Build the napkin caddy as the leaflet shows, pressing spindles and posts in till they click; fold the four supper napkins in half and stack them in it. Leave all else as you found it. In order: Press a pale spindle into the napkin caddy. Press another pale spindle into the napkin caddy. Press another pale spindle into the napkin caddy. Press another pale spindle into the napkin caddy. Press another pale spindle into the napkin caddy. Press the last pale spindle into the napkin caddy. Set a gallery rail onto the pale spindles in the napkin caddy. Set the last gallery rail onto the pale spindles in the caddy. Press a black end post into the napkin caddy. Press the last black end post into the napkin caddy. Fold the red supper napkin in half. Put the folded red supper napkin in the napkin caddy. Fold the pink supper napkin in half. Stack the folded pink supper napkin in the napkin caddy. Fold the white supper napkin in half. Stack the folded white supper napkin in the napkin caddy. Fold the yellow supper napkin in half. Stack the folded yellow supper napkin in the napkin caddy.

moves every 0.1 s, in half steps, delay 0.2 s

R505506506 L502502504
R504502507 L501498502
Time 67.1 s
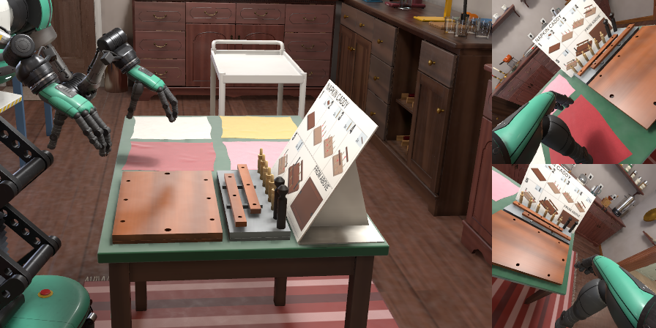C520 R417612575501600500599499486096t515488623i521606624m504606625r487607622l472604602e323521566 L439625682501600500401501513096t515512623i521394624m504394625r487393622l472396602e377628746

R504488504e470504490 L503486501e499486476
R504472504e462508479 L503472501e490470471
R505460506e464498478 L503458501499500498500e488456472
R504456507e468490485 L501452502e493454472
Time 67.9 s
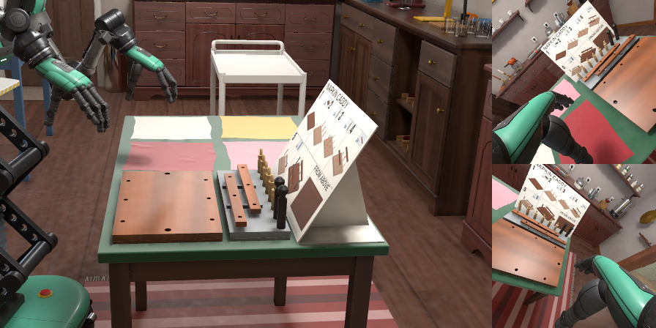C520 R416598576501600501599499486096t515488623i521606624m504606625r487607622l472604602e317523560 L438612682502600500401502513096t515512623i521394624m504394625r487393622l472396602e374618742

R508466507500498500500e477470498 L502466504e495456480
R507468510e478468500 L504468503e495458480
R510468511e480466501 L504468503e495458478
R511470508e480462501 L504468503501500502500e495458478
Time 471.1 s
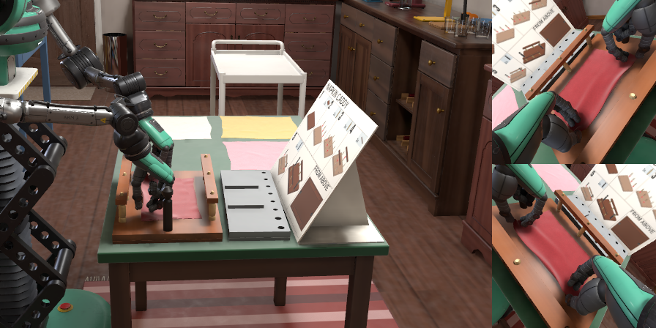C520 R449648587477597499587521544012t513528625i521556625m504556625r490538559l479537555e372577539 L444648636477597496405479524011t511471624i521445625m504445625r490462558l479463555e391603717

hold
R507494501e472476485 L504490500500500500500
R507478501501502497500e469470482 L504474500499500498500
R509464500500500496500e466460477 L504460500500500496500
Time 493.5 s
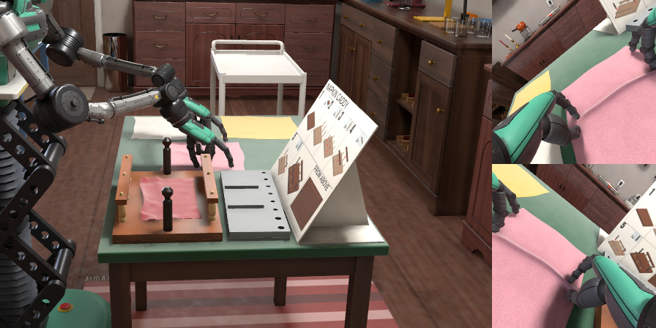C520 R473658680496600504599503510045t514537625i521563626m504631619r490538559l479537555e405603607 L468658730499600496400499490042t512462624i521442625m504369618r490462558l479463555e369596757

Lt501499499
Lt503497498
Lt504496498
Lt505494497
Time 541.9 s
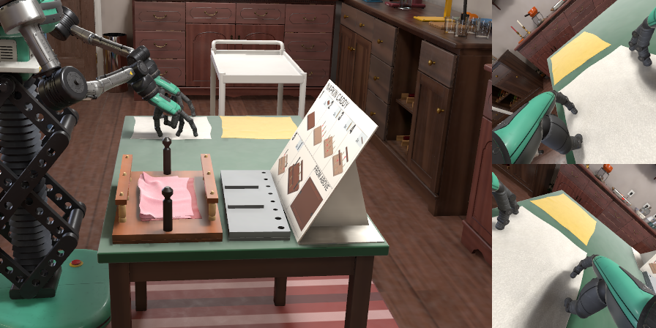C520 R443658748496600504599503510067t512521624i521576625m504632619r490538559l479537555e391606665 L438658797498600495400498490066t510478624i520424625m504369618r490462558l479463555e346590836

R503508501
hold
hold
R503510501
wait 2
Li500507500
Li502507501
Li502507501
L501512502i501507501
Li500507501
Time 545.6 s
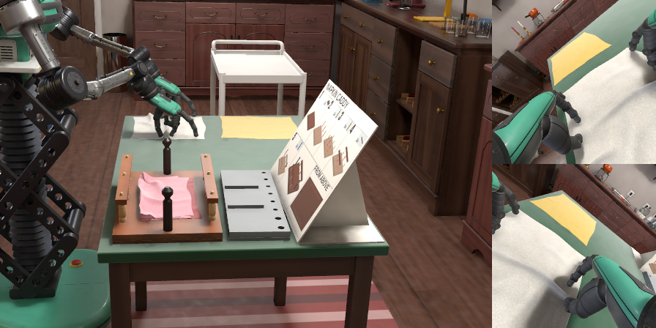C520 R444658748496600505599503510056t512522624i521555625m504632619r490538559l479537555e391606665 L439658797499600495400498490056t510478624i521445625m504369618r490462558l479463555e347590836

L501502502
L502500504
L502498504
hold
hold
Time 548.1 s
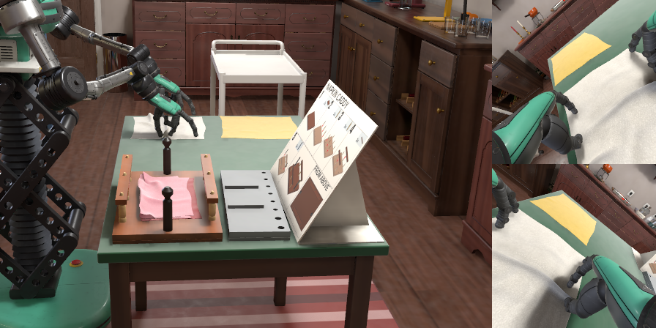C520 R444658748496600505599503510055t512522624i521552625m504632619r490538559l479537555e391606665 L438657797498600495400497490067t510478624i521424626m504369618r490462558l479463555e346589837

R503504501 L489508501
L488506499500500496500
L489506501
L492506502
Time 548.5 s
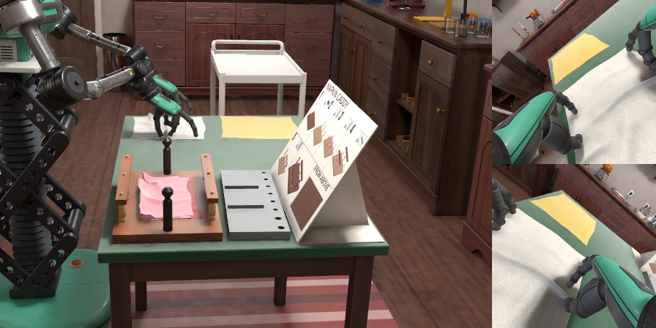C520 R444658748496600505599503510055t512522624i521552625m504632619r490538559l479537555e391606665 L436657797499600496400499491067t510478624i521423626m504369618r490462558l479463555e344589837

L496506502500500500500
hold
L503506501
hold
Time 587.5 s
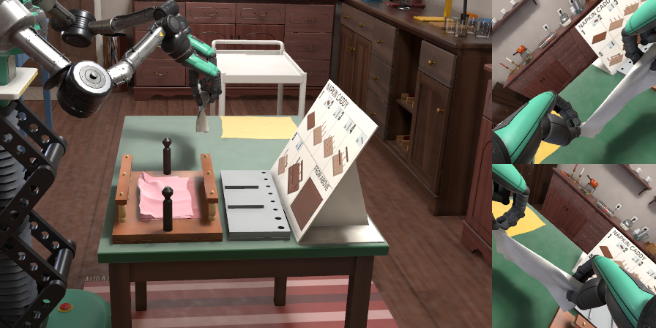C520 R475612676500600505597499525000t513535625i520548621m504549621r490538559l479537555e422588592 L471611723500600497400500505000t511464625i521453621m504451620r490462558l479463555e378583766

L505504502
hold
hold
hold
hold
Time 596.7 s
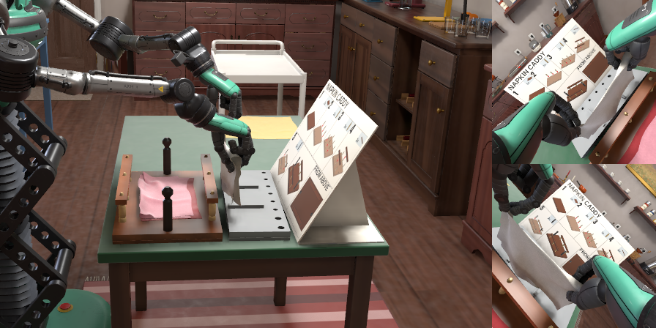C520 R497627593517599502591484538000t513535625i520548621m504549621r490538559l479537555e400567542 L488618639500600498403500524000t512464625i521453621m504451620r490462558l479463555e414582711

R491516496 L492516497
R491516496500500500500 L490516498
R493512495499500498500 L489514496
R491510496 L489514496
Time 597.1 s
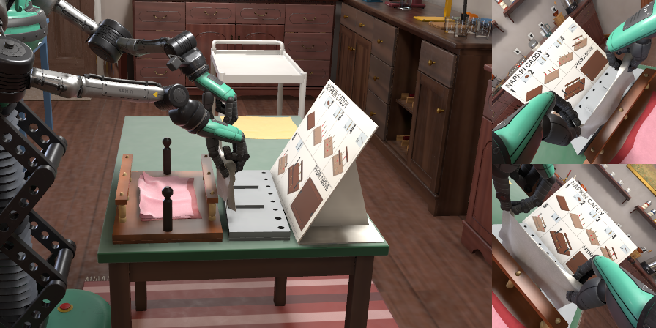C520 R494630593517599502591484538000t513535625i520548621m504549621r490538559l479537555e398567541 L485620639500600498403500524000t512464625i521453621m504451620r490462558l479463555e413584712

R491508496 L487512496
R490506494499500498500 L485512497
R490506494 L485510497
R491506496 L486510498
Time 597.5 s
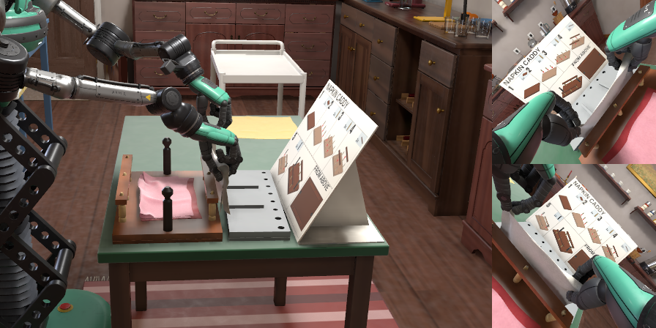C520 R490631592518598501591483538000t513535625i520548621m504549621r490538559l479537555e396565540 L482622638500600498403500524000t512464625i521453621m504451620r490462558l479463555e411586714

R491504496499500498500 L485510497
R491506496 L485512497
R490506494499502498500 L485510497
R490506494 L485510497
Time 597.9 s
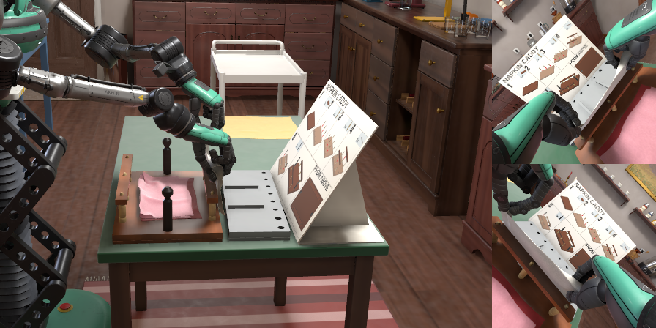C520 R487632592520598501590482539000t513535625i520548621m504549621r490538559l479537555e393564538 L477624638500600498403500524000t512464625i521453621m504451620r490462558l479463555e409588715

R493506495499500498500 L485510497
R494506496499500498500 L485512497501500502500
R493506495499502498500 L485512497
R495506494499502498500 L485514497500502504500
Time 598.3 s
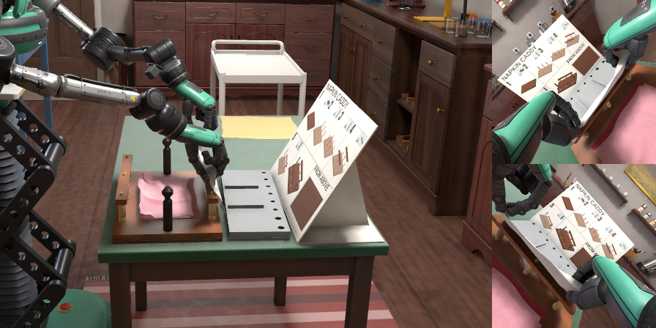C520 R484632592521598501590481538000t513535625i520548621m504549621r490538559l479537555e392563537 L474625637500600498403500524000t512464625i521453621m504451620r490462558l479463555e408590716

R496508496499500498500 L485514497
R496510496498500496500 L485514497500500504500
R494510496 L485514497500500504500e491508513
R496508497501502497500 L485514497500500504500
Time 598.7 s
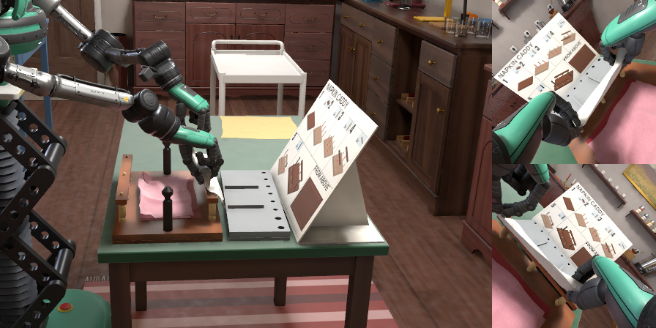C520 R480633591523597500590479538000t513535625i520548621m504549621r490538559l479537555e389561536 L469627637498600498403498524000t512464625i521453621m504451620r490462558l479463555e406592717

R498508496501502497500 L487514497500500504500
R496510497499500498500 L487516497498500505500
R496510497499500498500 L485518497498500505500
R496512497 L485518497500500504500
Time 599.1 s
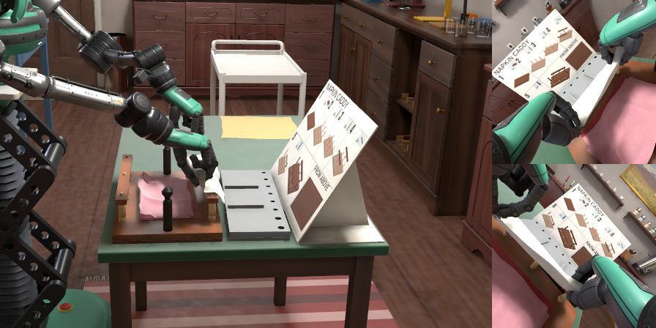C520 R478634591525597500590477538000t513535625i520548621m504549621r490538559l479537555e388561535 L465629636495600498403496524000t512464625i521453621m504451620r490462558l479463555e405592717

R496512497 L487516497501500506500
R496510497499502498500 L489516496
R498510496 L489518496500500504500
R497512499 L487518497498500505500
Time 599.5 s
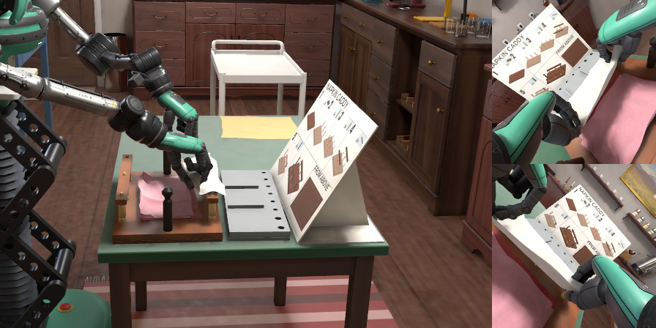C520 R475636591526597500589476538000t513535625i520548621m504549621r490538559l479537555e386560534 L461632636491600497403492524000t512464625i521453621m504451620r490462558l479463555e403594718

R497512499500500500500 L487516497499500507500
R496512497 L487516497
R496512497 L489518496500502504500
R497512499 L489520496498502505500
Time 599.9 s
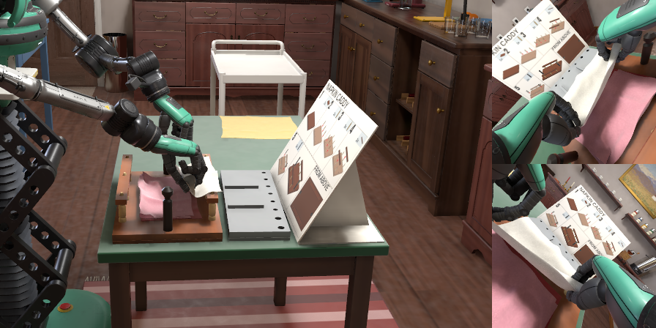C520 R472638590527596500589475538000t513535625i520548621m504549621r490538559l479537555e385560534 L457635635487599497404488524000t512464625i521453621m504451620r490462558l479463555e402596718

R499512498 L489518496499500507500
R497514499 L490518498
R497516499 L492518497500500504500
R497514499 L492520497500500504500
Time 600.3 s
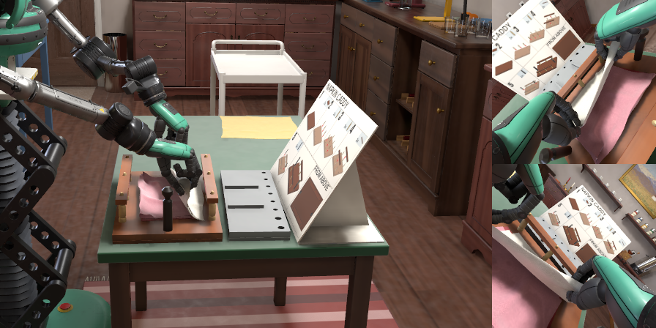C520 R470640590527596500589475538000t513535625i520548621m504549621r490538559l479537555e384559533 L454638635484599496404485524000t511464625i521453621m504451620r490462558l479463555e400597718

R497514499 L492518497500500504500
R500514500 L493516499500500504500
R502512499 L496512500500500504500
R503510501 L497510499
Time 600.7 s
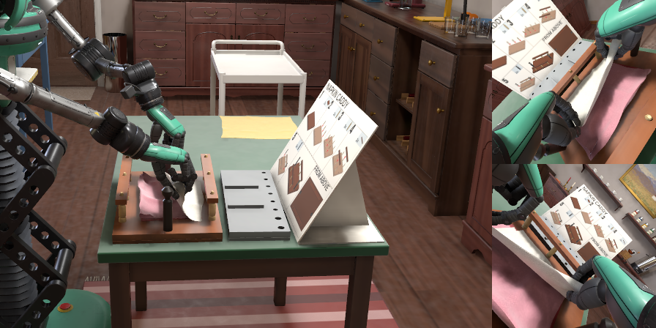C520 R467642590527596500589475538000t513535625i520548621m504549621r490538559l479537555e383559533 L451641635481598496405482524000t511464625i521453621m504451620r490462558l479463555e399598717

L501508497
R509504500
hold
hold
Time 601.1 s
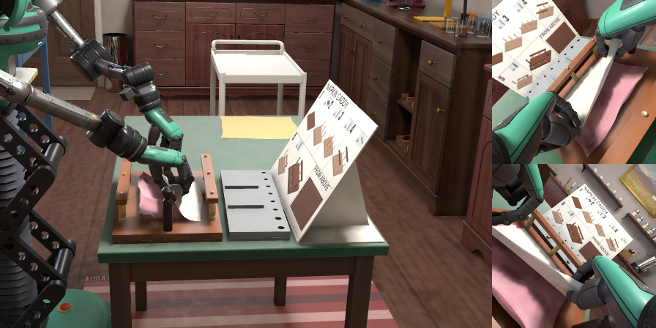C520 R466643590527596500589475538000t513535625i520548621m504549621r490538559l479537555e383559533 L450642635479598496405481524000t511464625i521453621m504451620r490462558l479463555e399598717

hold
hold
R510504502
R508504503
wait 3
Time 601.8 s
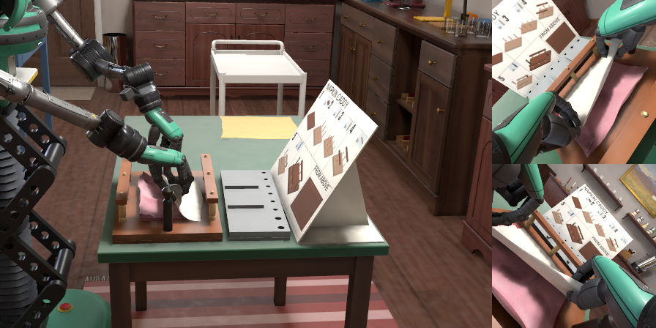C520 R465643590527596500589475538000t513535625i520548621m504549621r490538559l479537555e383559533 L450642634479598496405481524000t511464625i521453621m504451620r490462558l479463555e399598717

hold
R507506501 L500506500
R505508502 L497510499
R503510501 L497512499499500503500
R502510499 L497512499
R502510499 L497512499
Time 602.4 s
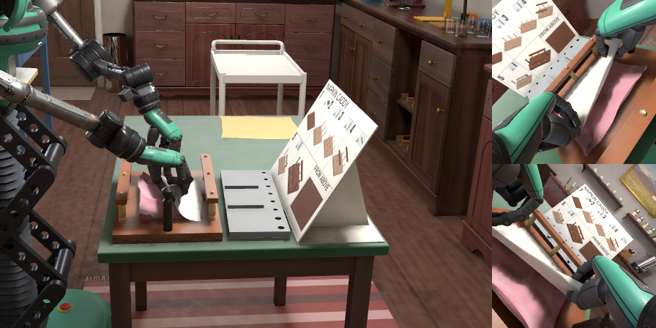C520 R465644590527596500589475538000t513535625i520548621m504549621r490538559l479537555e382559533 L449643634479598496405480524000t511464625i521453621m504451620r490462558l479463555e398599718

R503510501 L495512498501502502500
R501512502498500501500 L495512498
R501512502 L495512498501500502500
R501510502 L497514499
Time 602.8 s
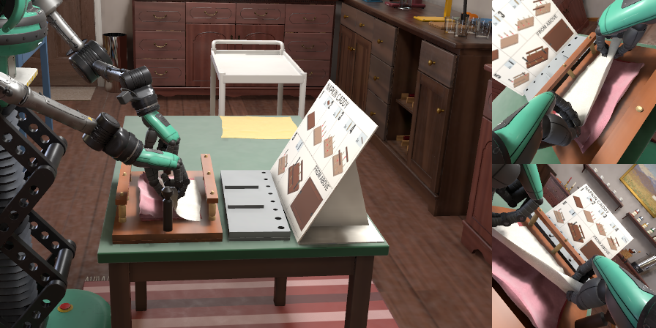C520 R463645590527596500589475538000t513535625i520548621m504549621r490538559l479537555e382559533 L447645634478597496405479524000t511464625i521453621m504451620r490462558l479463555e397599718

R503510501 L497514499
R502510499 L497514499
R502512499 L497514499
R503510501 L499514498
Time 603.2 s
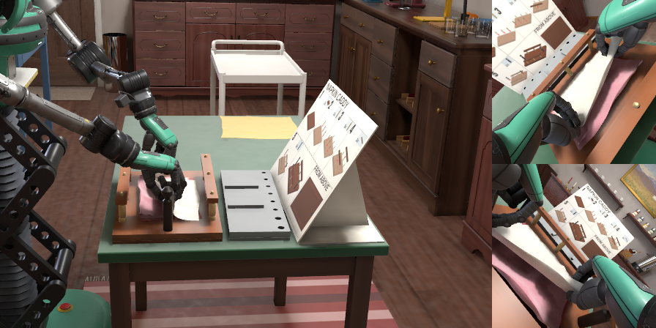C520 R461647589527596500589475538000t513535625i520548621m504549621r490538559l479537555e381559533 L446647634477597496405479524000t511464625i521453621m504451620r490462558l479463555e396600718

R503510501 L499512498
hold
hold
hold
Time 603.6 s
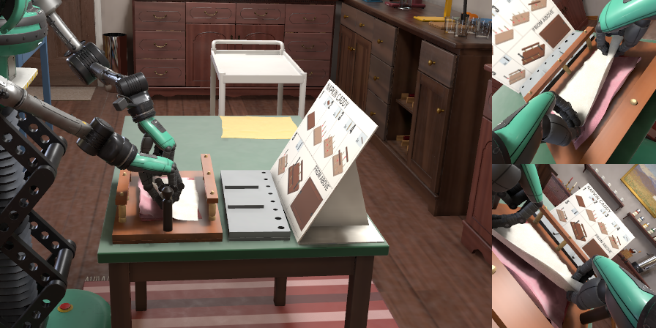C520 R460648589527596500589475538000t513535625i520548621m504549621r490538559l479537555e381559533 L445649634477597496405479524000t511464625i521453621m504451620r490462558l479463555e395600718

Rt500490499i501502502m500501501
Rt499487499
hold
hold
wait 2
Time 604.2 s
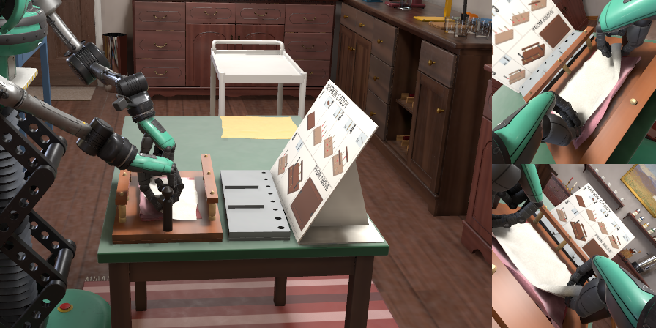C520 R460648589527596500589475538011t512524624i521550623m504550621r490538559l479537555e381559533 L445649634477597496405479524000t512464625i521453621m504451620r490462558l479463555e395600718

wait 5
Lt500508499i500494503m500494504
hold
Li500494503m500495504
Li500496502m500498502
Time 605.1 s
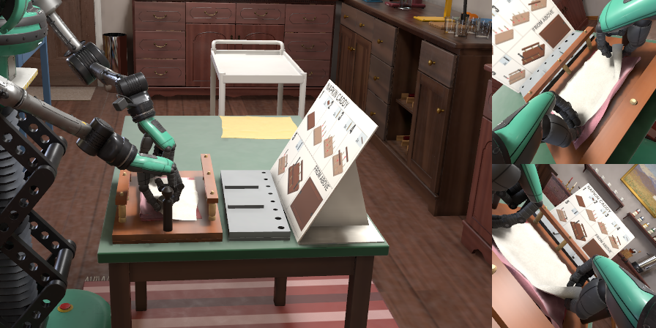C520 R460648589527596500589475538013t512522624i521550623m504550621r490538559l479537555e381559533 L445649634477597496405479524006t512469624i521449623m504446623r490462558l479463555e395600718

hold
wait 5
R505504502499500503500
R505504502500502504500 L502500499
R505504502498502505500 L502498499
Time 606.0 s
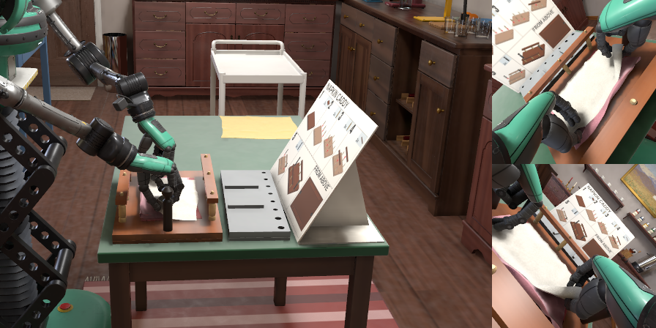C520 R460648589527596500589475538013t512522624i521550623m504550621r490538559l479537555e381559533 L445649634477597496405479524012t512472624i521445625m504444625r490462558l479463555e395600718

R503502501499500507500 L503496501
R503500501499500507500 L503494501
R501502502499500507500 L502494499
R501502502500500509500 L504496498e498500510
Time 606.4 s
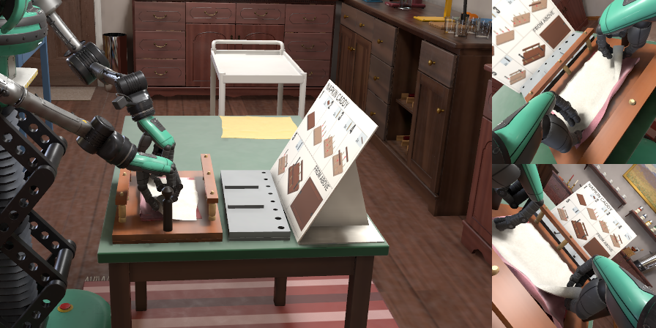C520 R459647589523597500590478538013t512522624i521550623m504550621r490538559l479537555e381557532 L445647634477597496405479524012t512472624i521445625m504444625r490462558l479463555e396600718

R503502501498502510500 L504494498
R504502500498502510500 L502494499499500498500
R504500500500500509500 L502494499
R504498500499500507500 L502496499502500499500
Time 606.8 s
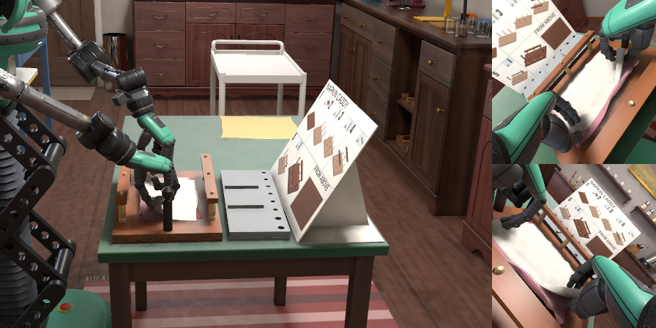C520 R457647589518598500591483538013t512522624i521550623m504550621r490538559l479537555e382556532 L445645634477597496405479524012t512472624i521445625m504444625r490462558l479463555e396600718

R505500502499500507500 L502494499
R507500501500500509500 L502494499
R507500501498502510500 L504494500500500500500
R509498500497502508500 L504494500
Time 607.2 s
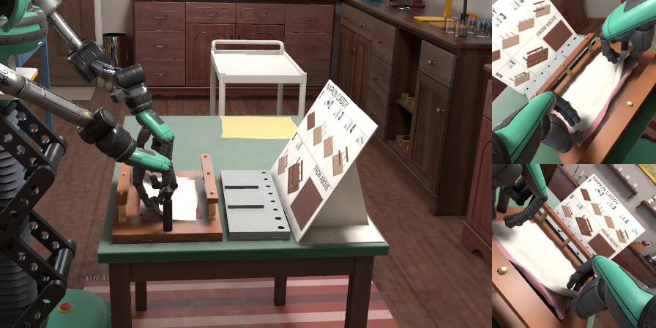C520 R455646589512599500592489538013t512522624i521550623m504550621r490538559l479537555e382554532 L444643634478598496405480524012t512472624i521445625m504444625r490462558l479463555e397599719

R509498500499500507500 L504494500
R508500498499500507500 L502494499
R508500498499500507500 L502494499501500497500
R508498498500502509500 L504494498
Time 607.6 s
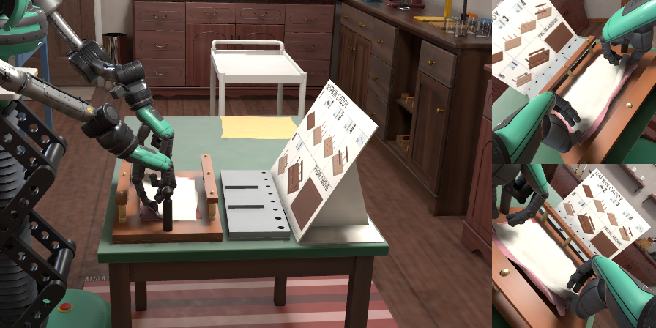C520 R454645589507600500592494538013t512522624i521550623m504550621r490538559l479537555e382553532 L444641634479598496405480524012t512472624i521445625m504444625r490462558l479463555e397599719

R509498500499502507500 L504496498
hold
hold
R513490498 L504492500499500498500
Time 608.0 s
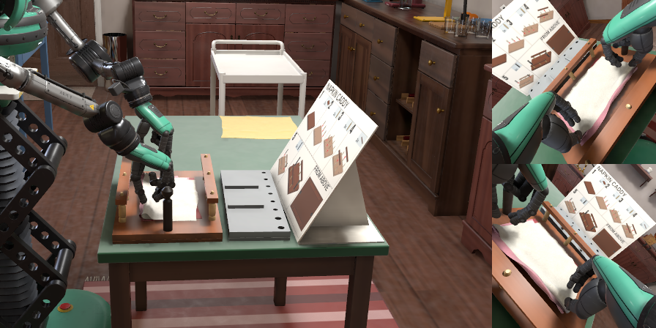C520 R453644589501600500593499538013t512522624i521550623m504550621r490538559l479537555e383552532 L444639634480598496405481524012t512472624i521445625m504444625r490462558l479463555e397599719

R514474497499500503500 L507480501
R514456497500500504500 L508468503501498497500
R515444499501500506500 L511462504502498495500
R518438504501500506500 L515454508503498492500
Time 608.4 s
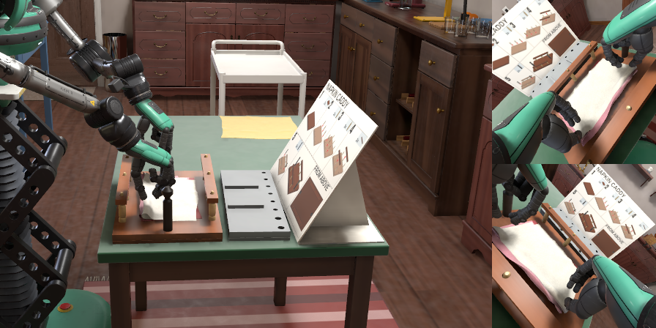C520 R453641589500600499593500538013t512522624i521550623m504550621r490538559l479537555e383550531 L445636634481598495404483523012t512472624i521445625m504444625r490462558l479463555e398599719

R522436512501500506500 L520450517503496492500
R525440523501500506500 L523452528502494490500
R527450536501500506500 L527460540500494491500
R529464548502502504500 L527470549501494493500
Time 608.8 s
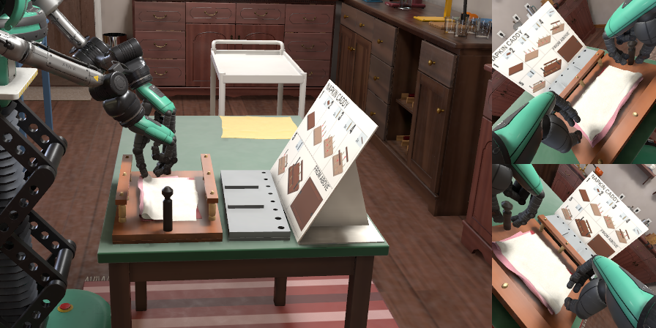C520 R454628590496600501592504538013t512522624i521550623m504550621r490538559l479537555e383541531 L447626636486599496403488521012t512472624i521445625m504444625r490462558l479463555e400597720

R529476557501504502500 L524482557502492495500
R527488562500504500500 L521494563501492497500e488496551
R525498566500506500500 L518502567500494500500
R521504568500506500500 L517502570500494500500
